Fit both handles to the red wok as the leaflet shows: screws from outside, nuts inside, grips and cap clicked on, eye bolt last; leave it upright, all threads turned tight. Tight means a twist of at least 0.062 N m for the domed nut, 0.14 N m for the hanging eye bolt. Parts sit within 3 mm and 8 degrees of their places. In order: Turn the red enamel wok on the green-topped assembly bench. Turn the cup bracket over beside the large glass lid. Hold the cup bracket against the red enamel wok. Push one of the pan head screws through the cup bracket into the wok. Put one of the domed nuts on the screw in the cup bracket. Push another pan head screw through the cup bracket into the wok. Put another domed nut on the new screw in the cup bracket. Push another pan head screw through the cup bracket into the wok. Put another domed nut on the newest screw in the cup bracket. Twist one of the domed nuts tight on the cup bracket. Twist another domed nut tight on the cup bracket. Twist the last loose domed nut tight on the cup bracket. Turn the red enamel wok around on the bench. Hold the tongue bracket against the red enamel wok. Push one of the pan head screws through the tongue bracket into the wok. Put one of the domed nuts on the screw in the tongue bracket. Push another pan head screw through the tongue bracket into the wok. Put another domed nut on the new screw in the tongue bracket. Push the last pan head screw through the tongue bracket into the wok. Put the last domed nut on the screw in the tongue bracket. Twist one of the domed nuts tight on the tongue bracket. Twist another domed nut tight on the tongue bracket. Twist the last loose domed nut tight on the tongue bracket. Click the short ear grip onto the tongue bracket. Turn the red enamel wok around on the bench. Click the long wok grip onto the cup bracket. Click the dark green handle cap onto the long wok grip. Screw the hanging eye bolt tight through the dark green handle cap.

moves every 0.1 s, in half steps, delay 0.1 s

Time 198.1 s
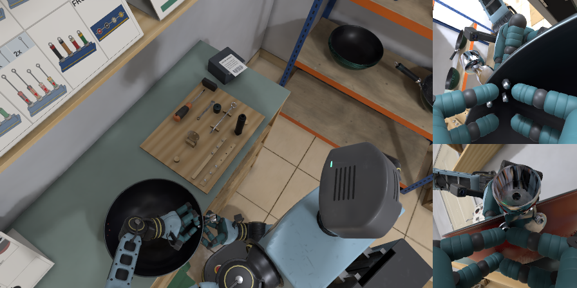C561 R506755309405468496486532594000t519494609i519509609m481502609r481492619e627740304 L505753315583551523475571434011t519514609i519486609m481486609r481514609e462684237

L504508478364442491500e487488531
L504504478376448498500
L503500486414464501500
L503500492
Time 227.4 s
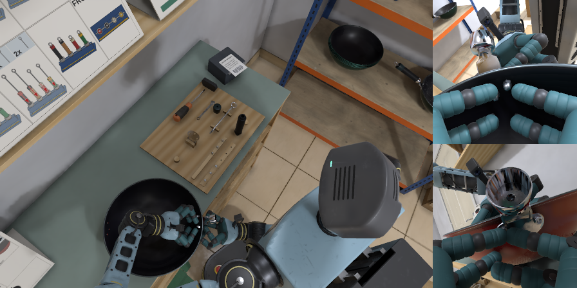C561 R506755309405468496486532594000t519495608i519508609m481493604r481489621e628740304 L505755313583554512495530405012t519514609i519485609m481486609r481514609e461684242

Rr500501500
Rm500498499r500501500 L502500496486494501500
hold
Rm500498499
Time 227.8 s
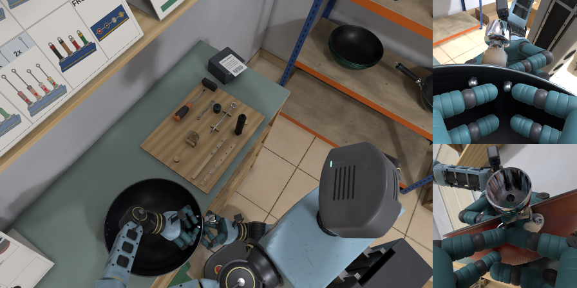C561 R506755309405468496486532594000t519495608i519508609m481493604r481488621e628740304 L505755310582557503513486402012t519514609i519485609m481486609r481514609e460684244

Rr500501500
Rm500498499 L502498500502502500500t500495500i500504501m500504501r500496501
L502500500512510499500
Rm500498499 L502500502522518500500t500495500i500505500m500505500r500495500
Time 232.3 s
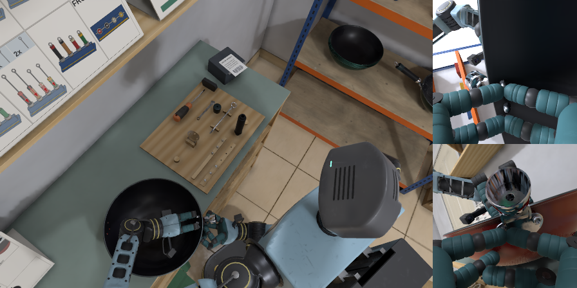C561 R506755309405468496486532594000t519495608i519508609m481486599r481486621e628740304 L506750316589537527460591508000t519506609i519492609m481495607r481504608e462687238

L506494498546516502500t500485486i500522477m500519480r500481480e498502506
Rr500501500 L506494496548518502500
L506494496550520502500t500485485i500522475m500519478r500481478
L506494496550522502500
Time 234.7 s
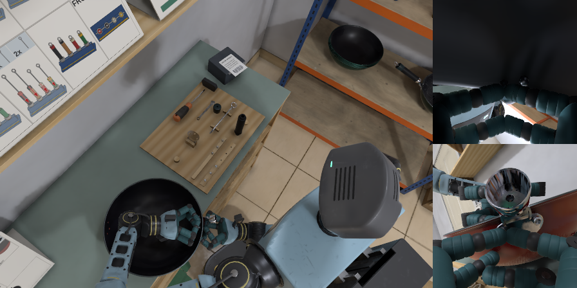C561 R506755309405468496486532594000t519495608i519508609m481486599r481486621e628741304 L509746312597521508487526596000t519507609i519492608m481496607r481504607e461691245

Rr500501500
Rr500501500
Rr500501500
Rr500501500
Rt500490501i500507500m500519508r500500485 Lt500489490i500516486m500514487r500486487
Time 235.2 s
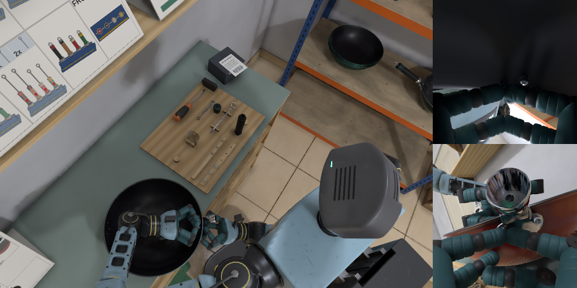C561 R506755309405468496486532594000t519495608i519508609m481486599r481486621e628740304 L509746311598520508488521597000t519507609i519492608m481496607r481504607e460690245

Rm500528510r500500482 Lt500499499i500502499m500501499r500499499
Rt500492501r500500486 Lt500502500i500498500m500498500r500502500
Rr500500495 Lt500504500i500496500m500496500r500504500
Rr500499501 Lt500508500i500493500m500494500r500506500
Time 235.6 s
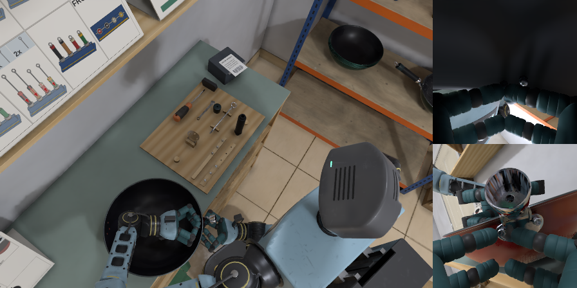C561 R506754309405468496486532594012t519486609i519514609m481510608r481486606e627740304 L508746311598520508488521597000t519507609i519491608m481493608r481507608e460690245

Rr500499502 Li500493500m500494500r500506500
Rr500500502 Li500497501m500495501r500505501
Rm500501500 Lt500503501
hold
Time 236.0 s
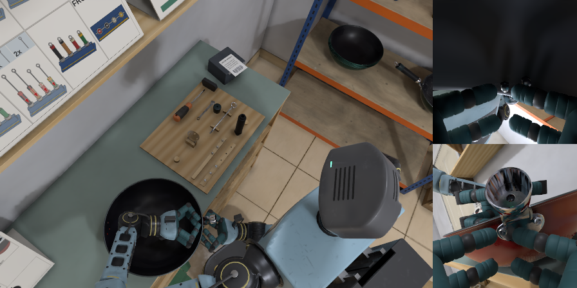C561 R506754309405468496486532594013t519485609i519515609m481514609r481485608e627740304 L509746311598520508488521597012t519514608i519485609m481487608r481513608e460691245

hold
R504500500 L496500504482490499500
R508502501 L483496511444468495500
R512504499 L475498516408448493500t500502502
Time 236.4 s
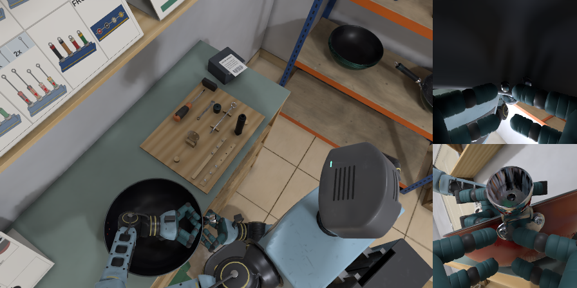C561 R506754309405468496486532594013t519485609i519515609m481514609r481485609e627740304 L508746312598520508487523596012t519514608i519486609m481487609r481513609e460690245

R518506499 L477502516389434489500t500500501
R520506498500502500500 L483508513381432488500t500499500
R524506500 L489512509379436488500
R524506500 L491514507376440490500
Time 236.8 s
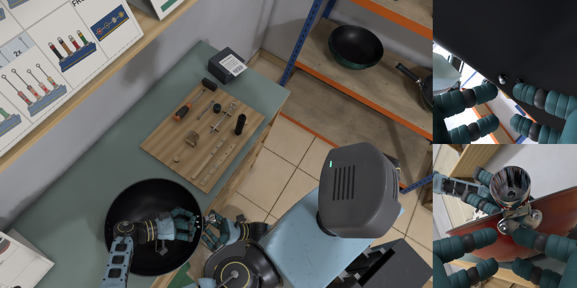C561 R508756309405468497486532594013t519485609i519515609m481515609r481485609e629740304 L504747315592527528462574555013t519515610i519486609m481487609r481513609e462688239

R524508500500502500500 L494516505376444490500
R522508500 L494518502376446490500
R522508500 L496518498375450488500
R520508500500502500500 L496518494373452486500
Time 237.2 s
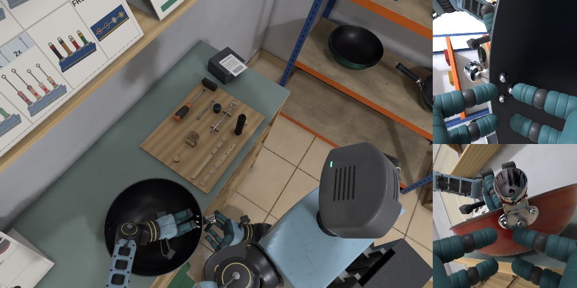C561 R512757309405469497487532594013t519485609i519515609m481515609r481485609e631739303 L503750315585543532460590483013t519515609i519486609m481487609r481513609e464685234

L497518490371456482500
L497516488371454482500e483498539
L499514484373452482500
L499508482373448488500
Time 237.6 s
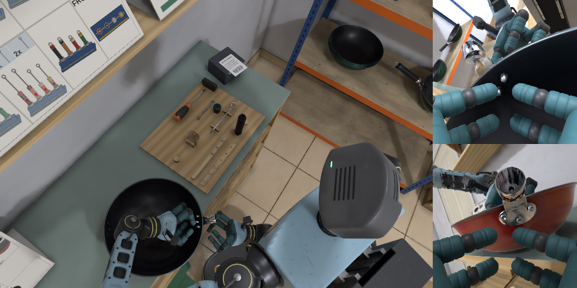C561 R514758309405469498488532594013t519485609i519515609m481515609r481485609e633739302 L502753313583552518481558420013t519514609i519486609m481487609r481513609e463685237

L500504478372446494500
L501500482390454499500
L503500488428470502500
L502500494464484503500
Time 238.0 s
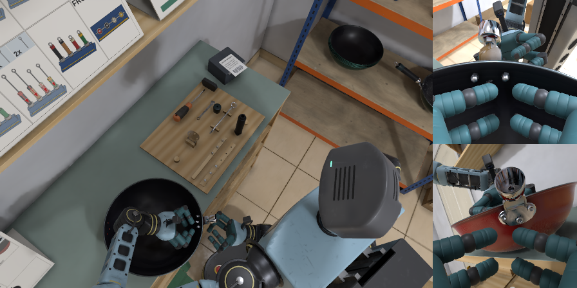C561 R514758309405469498488532594013t519485609i519515609m481515609r481485609e633739302 L501754310582557505509496400013t519514609i519486609m481487609r481513609e461684242

hold
hold
hold
hold
Re505506512
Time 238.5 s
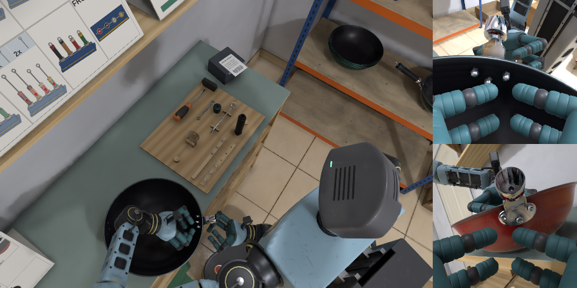C561 R514758309405469498488532594013t519485609i519515609m481515609r481485609e633739302 L501754309582558503513486402013t519514609i519486609m481487609r481513609e461684242

Re508510523
Re508512529
R500498500
R494496500
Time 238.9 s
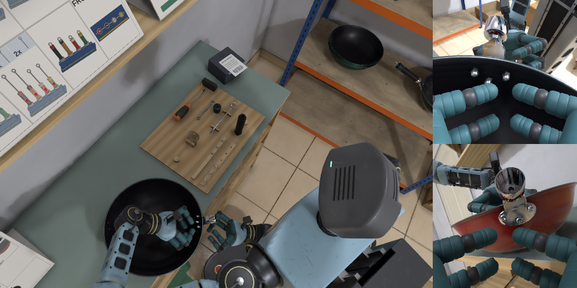C561 R514758309405469498488532594013t519485609i519515609m481515609r481485609e634740305 L501754310582558503513486402013t519514609i519486609m481487609r481513609e461684242

R486494499500502500500
R480490498502504500500
R478488498
R478488498500504500500
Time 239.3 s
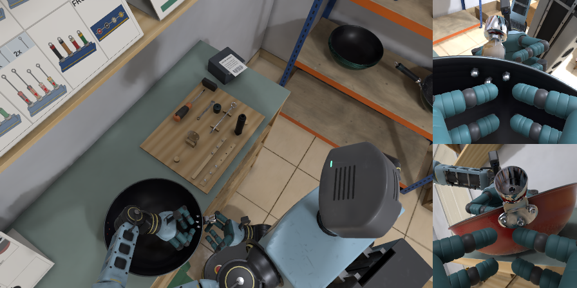C561 R511757309405469499489531594013t519485609i519515609m481515609r481485609e632740306 L501754310582558503513486402013t519514609i519486609m481487609r481513609e461684242

R478490498500504500500
R478490500
R480492500500504500500e482504501
R486492501e487506507
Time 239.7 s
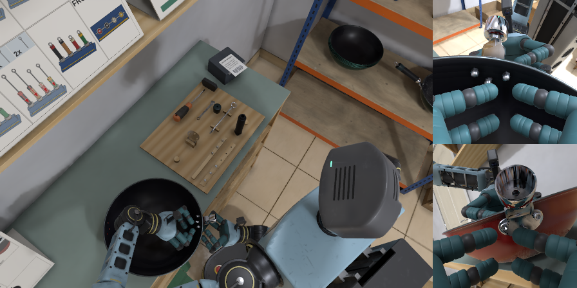C561 R507755309405469501491531595013t519485609i519515609m481515609r481485609e629740304 L501754310582558503513486402013t519514609i519486609m481487609r481513609e461684242

R490494499
R496496500
hold
R500498500
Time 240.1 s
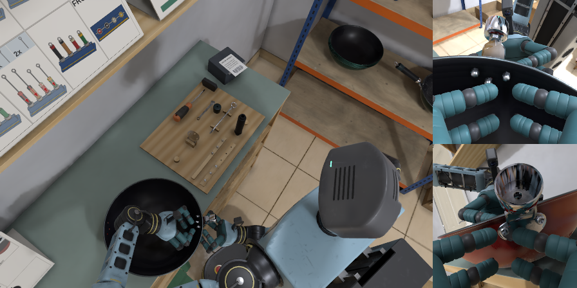C561 R505754309405469502492531595013t519485609i519515609m481515609r481485609e627741305 L501754310582558503513486402013t519514609i519486609m481487609r481513609e461684242

hold
hold
hold
Rt500505500i500496501m500495500r500505500
hold
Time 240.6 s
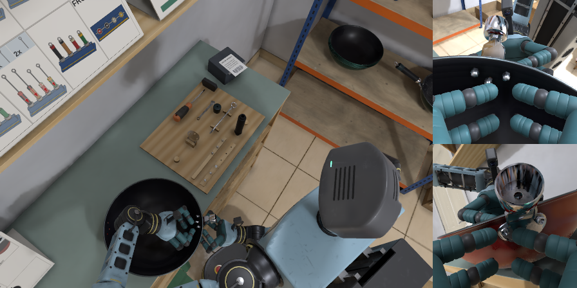C561 R505754309405469502492531595013t519485609i519515608m481515609r481485609e627741305 L501754310582558503513486402013t519514609i519486609m481487609r481513609e461684242

Rt500505500i500495500m500495500r500505500
Rt500505500i500495500m500495500r500505500
Rt500505500i500495500m500495500r500505500
Rt500499500i500500501m500495500r500505500
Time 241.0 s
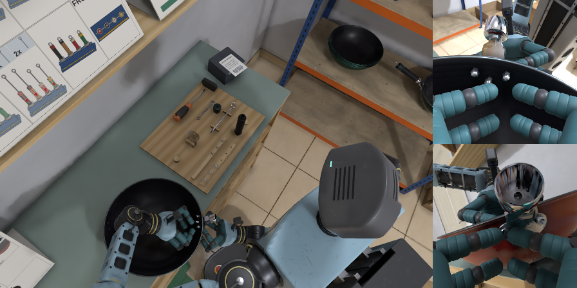C561 R505754309405469502492531595003t519491609i519510609m481509609r481491609e627741305 L501754310582558503513486402013t519514609i519486609m481487609r481513609e461684242

Rt500500499i500499499m500499499r500501499 L502498500
Rt500503498i500495497m500496497r500504497
Rt500505497i500494496m500495495r500505495
hold
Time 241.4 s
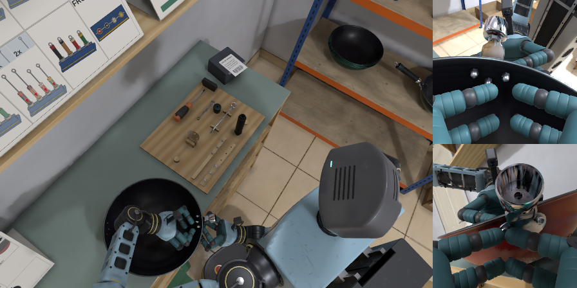C561 R505754309405469502492532595000t519492608i519508609m481507609r481493609e627741305 L501754310582558503513486402013t519514609i519486609m481487609r481513609e461684242

Ri500494496
Rt500504498
hold
hold
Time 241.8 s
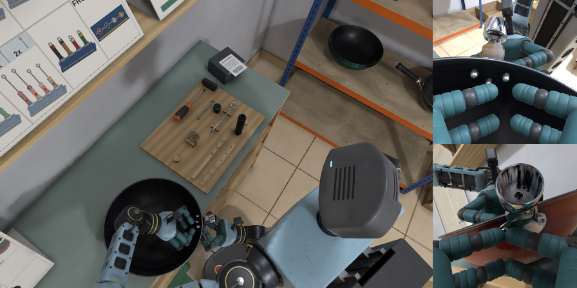C561 R505754309405469502492531595000t519493609i519508609m481506608r481494608e627741305 L501754310582558503513486402013t519514609i519486609m481487609r481513609e461684242

hold
Rm500498501r500502501
hold
hold
Rr500502501
hold
Rr500502501
Rm500497498
Rr500502501
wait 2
L508502501500502498500
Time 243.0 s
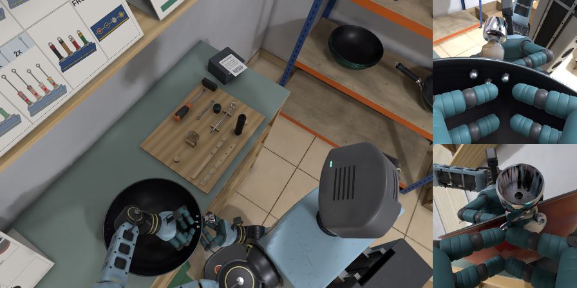C561 R505754309405469502492531595000t519493609i519508609m481506610r481493613e627741305 L501754310582558503513486402013t519514609i519486609m481487609r481513609e461684242

L514502501500504498500
L518504501
L518504499
hold
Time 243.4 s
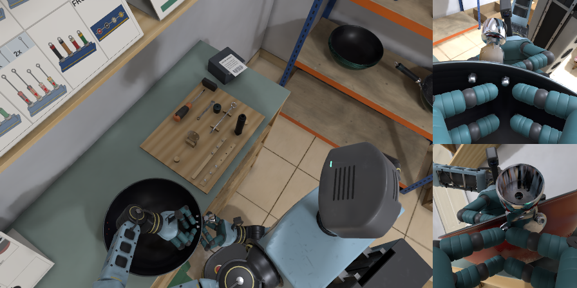C561 R505754309405469502492531595000t519493609i519508609m481506610r481493614e627741305 L503755310582557501511486402013t519514609i519486609m481487609r481513609e460684243

hold
hold
hold
L502500500498504500500t500495500i500505500m500505501r500495501
L502498500496506500500r500495501
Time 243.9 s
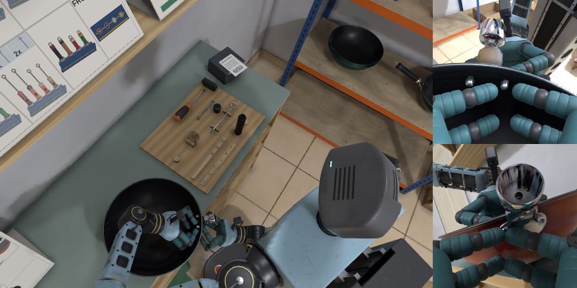C561 R505754309405469502492531595000t519493609i519508609m481506610r481493614e627741305 L504755310582557501511486402012t519514609i519486609m481487609r481513609e460684243

L502498502494506500500t500495500i500505500m500505500r500495500
Lt500495500i500505500m500505500r500494500
Lt500495500i500505500m500505500
Lt500499499i500501499m500501499r500499499
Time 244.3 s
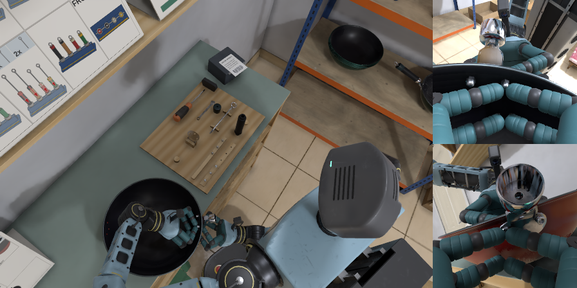C561 R505754309405469502492532595000t519493609i519508609m481506610r481493614e627741305 L504755310582557497508483402000t519508610i519492609m481492609r481507610e460685246

L504500498t500498498i500504497m500504497r500496497
Lt500498497r500496496
Lt500496498i500505497m500505497r500495497
L504500500504502500500m500505497r500495497
